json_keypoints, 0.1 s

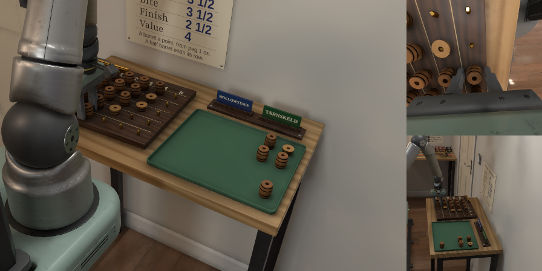R 367 189 903, 0 0 -100, -100 -4 0, 40. Base. Camera -352 -443 1526, 75 31 -59, 44 -89 9
{"arm": {"points": [366.9, 188.5, 1022.5, 396.7, 189.8, 902.5, 336.9, 187.7, 902.6]}, "base": [0.0, 0.0, 0.000]}

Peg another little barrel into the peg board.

{"arm": {"points": [367.9, 188.1, 1035.5, 397.6, 189.4, 915.5, 337.8, 187.2, 915.6]}, "base": [0.0, 0.3, 0.000]}
